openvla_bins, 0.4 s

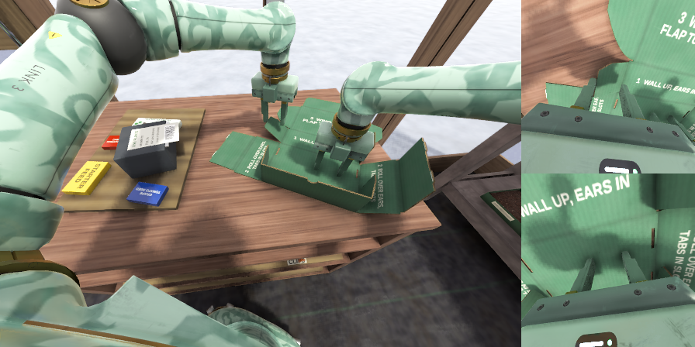R 180 -14 461, 0 61 79, 93 30 -23, 49. L 41 -164 523, 5 62 78, 92 27 -27, 43. Base. Camera 372, 0 -61 -79

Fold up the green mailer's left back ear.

128 128 128 128 128 128 115 160 127 106 118 147 112 94 128 128 128
